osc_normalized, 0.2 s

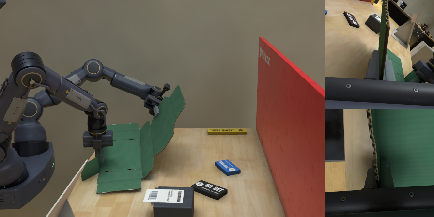R 405 -60 25, -2 13 -99, 100 6 -2, 3. L 640 106 152, 8 -99 -13, -84 -14 53, 2. Base. Camera 665 -1451 649, 0 96 -29, 100 -1 -4

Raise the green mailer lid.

[0.031, 0.000, -0.021, -0.072, -0.007, -0.005, 0.99, -0.070, 0.020, -0.004, -0.048, -0.210, -0.029, 1.00, 0.000, 0.000, 0.000]
